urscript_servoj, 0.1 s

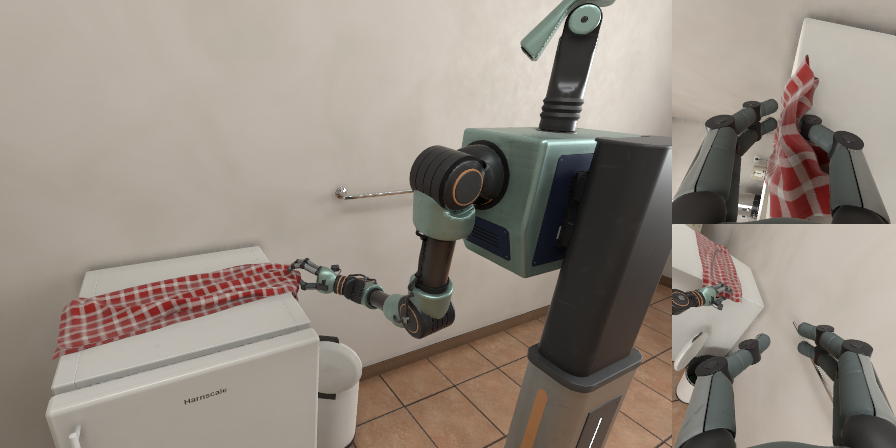R joints -2 53 127 100 -38 6, 500 -173 1137, 56 81 -17, 66 -31 69, 30, tips 0 -24 145, 12 23 147, -12 23 146. L joints 4 -8 70 -118 -49 122, 586 331 859, 73 68 6, 12 -5 -99, 14, tips 0 16 145, 12 -15 147, -12 -15 147. Torso joints 729. Camera -395 687 1419, 83 -43 -35, -44 -90 4
servoj([-0.0290, 0.9317, 2.2180, 1.7435, -0.6630, 0.1089]) # right
rq_move(194) # right
set_thumb([0.000, -0.024, 0.145]) # right
set_index([0.012, 0.023, 0.147]) # right
set_middle([-0.012, 0.023, 0.146]) # right
servoj([0.0628, -0.1435, 1.2184, -2.0586, -0.8619, 2.1274]) # left
rq_move(227) # left
set_thumb([0.000, 0.016, 0.145]) # left
set_index([0.012, -0.015, 0.147]) # left
set_middle([-0.012, -0.015, 0.147]) # left
set_torso([0.729])

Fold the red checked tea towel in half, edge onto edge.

rq_move(193) # right
set_thumb([0.000, -0.024, 0.146]) # right
set_index([0.012, 0.024, 0.146]) # right
servoj([0.0261, -0.1511, 1.2602, -2.0651, -0.8573, 2.1228]) # left
rq_move(228) # left
set_thumb([0.000, 0.016, 0.146]) # left
set_index([0.012, -0.015, 0.146]) # left
